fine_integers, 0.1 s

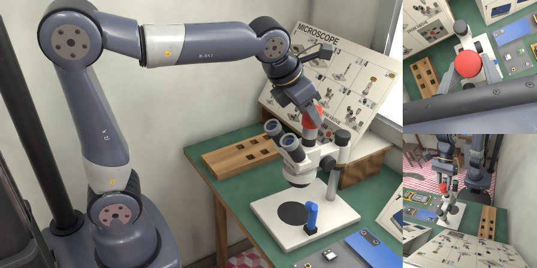R 499 -103 328, 51 -9 -86, -17 -99 0, 41. Base. Camera -2 -611 766, 34 75 -57, 89 -45 -6
49927,-10311,32812,29736,-2485,8219,4057,0,0,0

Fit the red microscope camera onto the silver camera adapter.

49923,-10303,32793,29737,-2487,8231,5857,0,5,3
